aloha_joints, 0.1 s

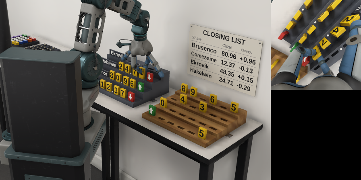R joints 0 30 10 115 -4 47 8, 559 -174 84, 15 -4 -99, 81 -57 14, 8, tips 0 -12 155, 124 0 138, 0 15 159, -124 0 138. Torso joints 552. Base. Camera -1149 -449 764, 90 16 -41, 18 -98 1
[0.004, 0.519, 0.172, 2.000, -0.063, 0.820, 0.138, 0.05, 0.000, -0.012, 0.155, 0.124, 0.000, 0.138, 0.000, 0.015, 0.159, -0.124, 0.000, 0.138, 0.552, 0.000, 0.000, 0.000]

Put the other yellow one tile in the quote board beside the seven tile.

[0.002, 0.519, 0.188, 2.013, -0.060, 0.791, 0.135, 0.00, 0.000, -0.008, 0.153, 0.124, 0.000, 0.138, 0.000, 0.009, 0.156, -0.124, 0.000, 0.138, 0.552, 0.000, 0.000, 0.000]
